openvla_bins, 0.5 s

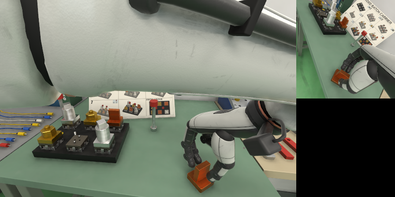R 141 176 359, 1 92 40, -48 -34 81, 30, tips 21 40 177, 34 92 178, 9 92 178, -14 57 94, -30 56 84. Base. Camera 1180, -1 -92 -40

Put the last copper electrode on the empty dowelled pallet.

128 132 129 128 128 128 48 128 131 128 128 125 128 128 126 128 128 128 128 128 128 128 128 128 128
